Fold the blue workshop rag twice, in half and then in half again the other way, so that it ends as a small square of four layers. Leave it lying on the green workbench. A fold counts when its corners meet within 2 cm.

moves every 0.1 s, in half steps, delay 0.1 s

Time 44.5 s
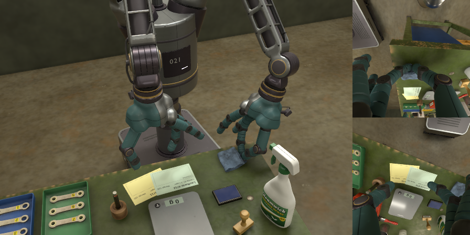C539 R473709461498600499582503558109t500430732i537664706m500567735r463664706e460550549 L552733487468594487533498406000t500517732i537366728m500490735r463372731e540577574

L501460504t500479491i500508504m500531485r500505502
L501472504t500484493i500509504m500524489r500507503
Lt500487495i500508503m500519492r500504502
Lt500486494i500505502m500521491r500501500
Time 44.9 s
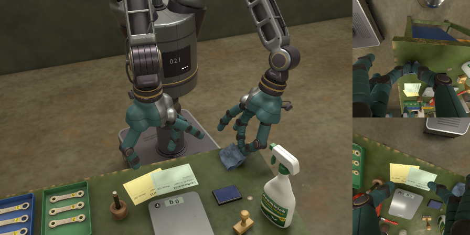C539 R473708462498600499582503558109t500430732i537664706m500567735r463664706e460550549 L552728487469594487533498406000t500518732i537375732m500490735r463379733e539574575

L502498502t500487495i500501500m500520492r500498499
R501496504 Li500499499r500497499
Li500498499
hold
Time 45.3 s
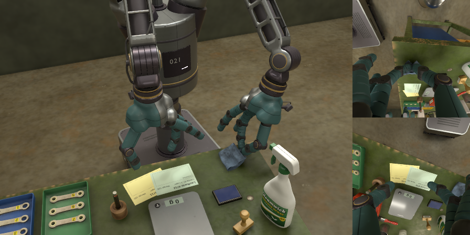C539 R473709462498600499582503558109t500430732i537664706m500567735r463664706e460550549 L552728487468594487533498406000t500518733i537378733m500490735r463377733e539575575

R500494502500496500500 L496492503499500496500
R498494502500490500500 L492486499503500491500
R496490501500482500500 L481476497506500483500t500486494m500520491r500499500
R494488501500474500500 L473470494508500474500t500483493m500524489
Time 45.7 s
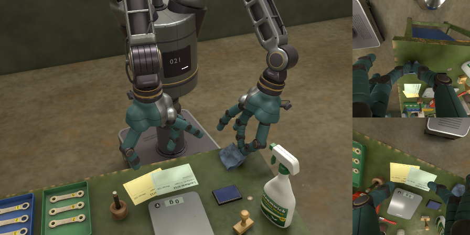C539 R472708461498600499579503562109t500430732i537664706m500567735r463664706e459550549 L552727487472595488533498406000t500518733i537376732m500490735r463376733e537574575

R492484499498468500500 L467466493509500468500t500481492m500527487
R490484500498466500500 L462464490511500466500t500479490m500531484
R492484499500464498500 L462468490513500464500t500477489m500534482e363536490
R494484499500464498500 L462474490513500464500t500474488m500537480e355560489
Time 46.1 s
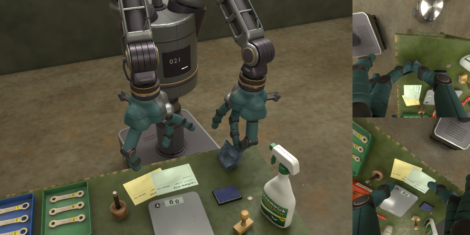C539 R471706461498600497562503578109t500430732i537664706m500567735r463664706e455548549 L546721485491599495533498406000t500518733i537376732m500490735r463375732e516572575

R493486497500468500500 L464480489511500468500e353582492
R496486499500472500500 L468484491510502472500e360604495
R496486501500476500500 L474488492508502474500e370620499
R496488501500478500500 L477490493507500477500e391626502
